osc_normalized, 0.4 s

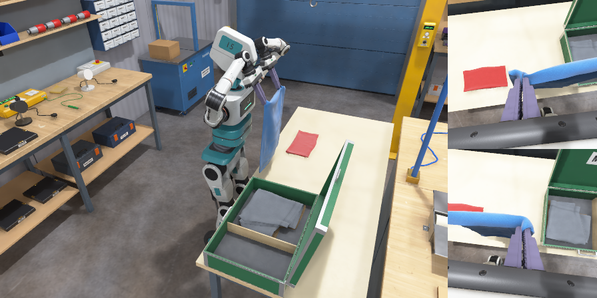R 297 -125 520, 46 6 -89, 0 -100 -7, 4. L 297 92 519, 46 -6 -89, 0 -100 7, 4. Base. Camera 859 -1616 1319, -40 72 -57, 89 46 -4

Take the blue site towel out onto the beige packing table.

[-0.138, -0.004, -0.101, 0.008, 0.085, 0.012, 0.95, -0.139, -0.001, -0.093, 0.007, 0.076, -0.003, 0.95, 0.000, 0.000, 0.000]
